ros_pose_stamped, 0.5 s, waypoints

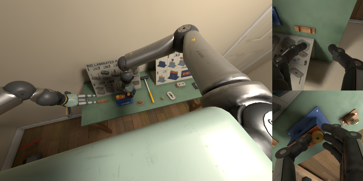R 480 -61 961, -1 0 -100, -59 -81 0, 21, tips 0 -20 145, 23 16 146, 0 19 146, -23 17 146. L 468 269 1018, 25 -19 -95, 8 98 -18, 44, tips 0 31 145, 23 -103 129, 0 -30 147, -23 -103 129. Base. Head -16 58. Camera 121 -16 1601, 50 -15 -85, -28 -96 0
right_pose: {position: {x: 0.4805, y: -0.0607, z: 0.9609}, orientation: {x: -0.950, y: 0.311, z: 0.004, w: 0.001}}
right_gripper: {position: 0.0212}
right_thumb: {thumb_x: 0.0000, thumb_y: -0.0199, thumb_z: 0.1450}
right_index: {index_x: 0.0230, index_y: 0.0162, index_z: 0.1457}
right_middle: {middle_x: 0.0000, middle_y: 0.0190, middle_z: 0.1464}
right_ring: {ring_x: -0.0230, ring_y: 0.0171, ring_z: 0.1462}
left_pose: {position: {x: 0.4678, y: 0.2687, z: 1.0184}, orientation: {x: 0.026, y: 0.987, z: -0.095, w: 0.128}}
left_gripper: {position: 0.0439}
left_thumb: {thumb_x: 0.0000, thumb_y: 0.0315, thumb_z: 0.1448}
left_index: {index_x: 0.0230, index_y: -0.1025, index_z: 0.1290}
left_middle: {middle_x: 0.0000, middle_y: -0.0301, middle_z: 0.1466}
left_ring: {ring_x: -0.0230, ring_y: -0.1025, ring_z: 0.1289}
base: {forward: 0.0000, left: 0.0000, turn_left: 0.000}
head: {pan: -0.286, tilt: 1.021}

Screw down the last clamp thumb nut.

right_pose: {position: {x: 0.4812, y: -0.0625, z: 0.9602}, orientation: {x: -0.645, y: 0.765, z: 0.002, w: -0.001}}
right_gripper: {position: 0.0062}
right_thumb: {thumb_x: 0.0000, thumb_y: -0.0154, thumb_z: 0.1435}
right_index: {index_x: 0.0230, index_y: 0.0165, index_z: 0.1458}
right_middle: {middle_x: 0.0000, middle_y: 0.0167, middle_z: 0.1463}
right_ring: {ring_x: -0.0230, ring_y: 0.0170, ring_z: 0.1462}
left_pose: {position: {x: 0.4679, y: 0.2682, z: 1.0183}, orientation: {x: 0.026, y: 0.987, z: -0.094, w: 0.128}}
left_gripper: {position: 0.0440}
left_thumb: {thumb_x: 0.0000, thumb_y: 0.0314, thumb_z: 0.1448}
left_index: {index_x: 0.0230, index_y: -0.1026, index_z: 0.1288}
left_middle: {middle_x: 0.0000, middle_y: -0.0302, middle_z: 0.1466}
left_ring: {ring_x: -0.0230, ring_y: -0.1026, ring_z: 0.1288}
base: {forward: 0.0000, left: 0.0001, turn_left: 0.000}
head: {pan: -0.284, tilt: 1.019}
